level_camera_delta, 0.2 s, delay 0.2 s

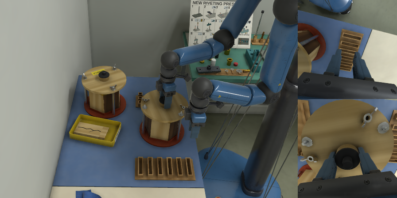R 123 963 1129, 0 100 0, 29 0 -96, 52. L 224 933 917, 0 100 1, 7 1 -100, 30. Base. Camera 1149, 3 64 76, 100 -5 0

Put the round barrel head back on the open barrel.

R500500500500500500520 L500500500 B500500500
